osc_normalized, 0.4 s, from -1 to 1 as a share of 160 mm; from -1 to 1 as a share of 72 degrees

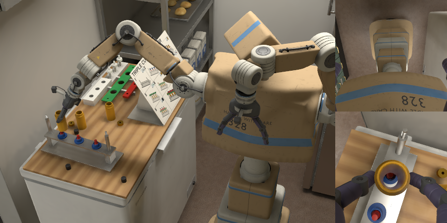R 146 -817 204, 13 -53 -84, -97 -25 1, 36, tips 0 -25 146, 0 27 146. L 284 -10 434, 0 0 -100, 0 -100 0, 126, tips 0 75 146, 0 -74 147. Base. Camera 1335 195 1390, -72 -31 -63, -36 93 -5

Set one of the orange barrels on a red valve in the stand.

[0.013, -0.053, -0.157, -0.003, 0.004, 0.000, 0.67, 0.000, 0.000, 0.000, 0.000, 0.000, 0.000, -0.002, 0.001, 0.001, 0.000, 0.000, 0.000, -1.00, 0.000, 0.000, 0.000, 0.000, 0.000, 0.000, 0.000, 0.000, 0.000]
